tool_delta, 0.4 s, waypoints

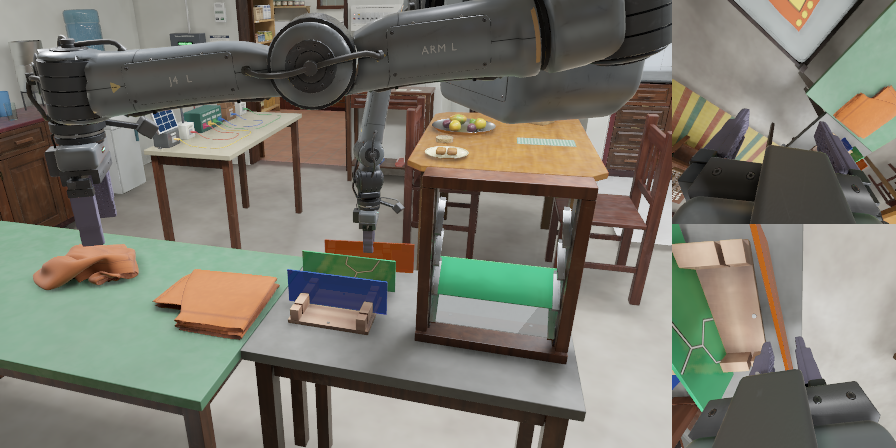R 84 684 1408, 0 100 0, 17 0 99, 32. L -352 295 702, 0 100 0, -22 0 98, 94. Base. Camera 1527, -1 40 92, 100 2 0

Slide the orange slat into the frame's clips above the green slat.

R500500500500500500468 B500500500
